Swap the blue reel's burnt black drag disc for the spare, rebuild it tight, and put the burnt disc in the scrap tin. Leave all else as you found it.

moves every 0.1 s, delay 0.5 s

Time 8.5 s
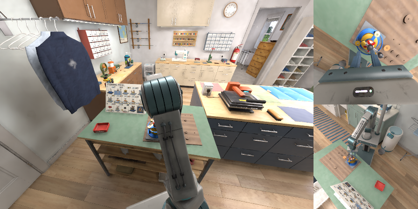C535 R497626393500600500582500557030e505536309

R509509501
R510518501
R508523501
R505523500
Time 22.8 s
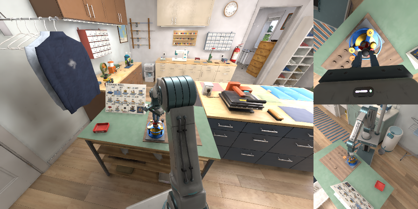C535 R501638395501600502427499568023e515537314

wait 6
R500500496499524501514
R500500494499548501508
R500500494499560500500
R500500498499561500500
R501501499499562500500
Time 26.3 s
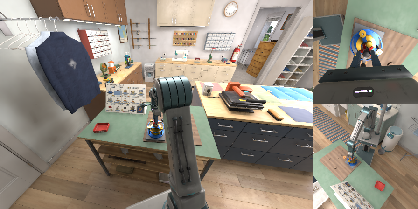C535 R501638394500600500482500598030e513537314

R501500499500511500470
R501500499500478500500
R501500499500453500500
R500500498500441500500
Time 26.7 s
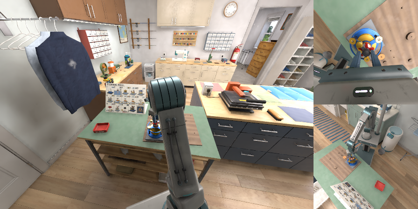C535 R501638394500600501555499583030e508538313

R500499498500438500500
R499499497500438500500
R499499497500438500500
R499499496500437501500
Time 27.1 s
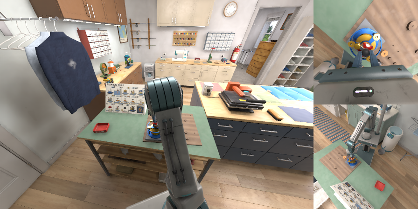C535 R501638394501600501565499576023e506538313

R499499496500441501500e507505510
R499499495500462501500
R499499495499484501500
hold
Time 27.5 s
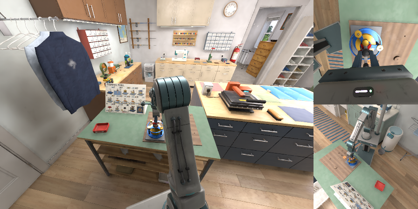C535 R501638394501600501485499599023e511537314

R500499495
R501500498500500500500
hold
hold
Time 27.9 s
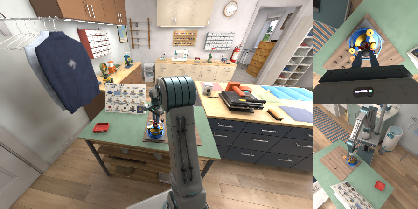C535 R501638394501600501427500569023e515537314

hold
R501500498500500500500
hold
hold
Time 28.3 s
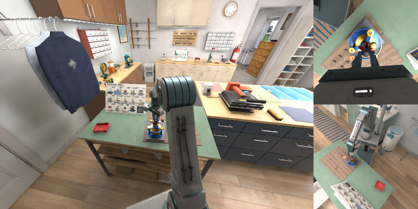C535 R501638395501600501426500567023e515537315

hold
R501500498500505500515
R500500497499525501508
R500499496499547501500
R500500496499559500500
R501500497500562500500
R501501499500562500500
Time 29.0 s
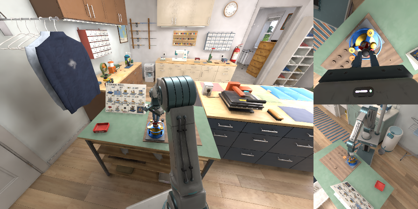C535 R501638395501600501426500568025e515537315

R501501499500562500500
R501501499499562500500
R501501499499558500500e480509507
R501501499500537500500
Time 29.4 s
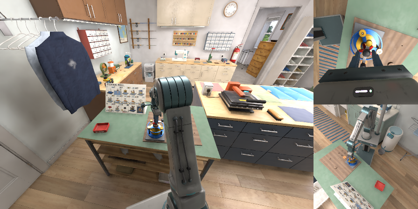C535 R501637394500600500482500598031e513537314

R500501499500511500469
R501500499500478500500
R501500499500453500500
R501499499501441500500
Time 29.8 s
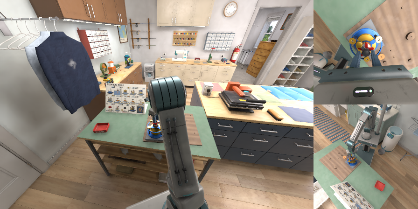C535 R501638394500600500564500577031e508537313

R500499498500439500500
R500499498500438500500
R499499497500437500500
R499499496500438501500
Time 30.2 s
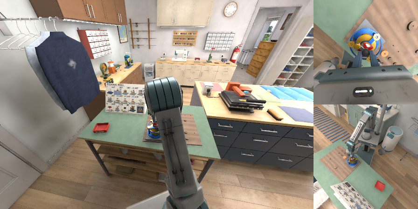C535 R501638394500600500565500576023e506538313

R499499496500442501500
R499499496500462501500
R500499495500488500515
R500499495500521500507
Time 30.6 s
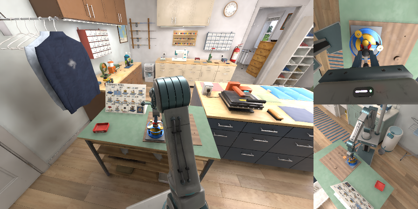C535 R501638394501600500484500599023e511537314

R501499498500547501500e485505506
R502501500500560501500
R502501500500562500500
R502501499500562500500
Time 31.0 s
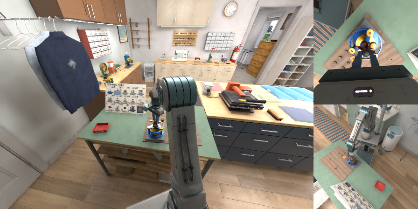C535 R501638394501600500427500569028e516537315

R501501499500561500500
R501501499499561500500
R501501499499558500500
R501501499500538500500
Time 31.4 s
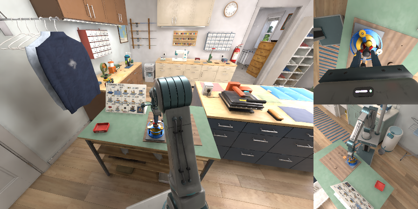C535 R501638394500600501483499598030e512537314

R501500499501511500470
R501500499500478500500
R501500499500454500500
R501500498500441500500
